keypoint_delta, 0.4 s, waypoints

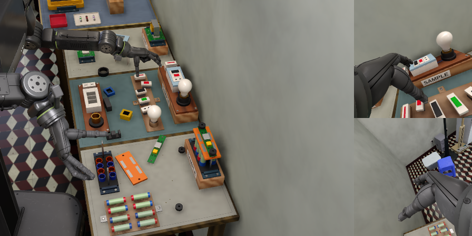R -129 810 672, 92 39 -2, -20 44 -88, 81, tips 13 -10 103, 18 89 104, 3 90 105, -11 90 102, -24 88 86. L -39 1208 1462, 42 89 -17, -87 34 -36, 81, tips 13 11 103, 20 -89 104, 5 -89 105, -9 -33 56, -18 -33 51. Base. Camera 1339, 5 71 70, 100 -6 0

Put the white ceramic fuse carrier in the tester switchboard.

R500500500 L472544532457510588469520562t500500500i500500500m500500500r500500500l500500500 B500500500
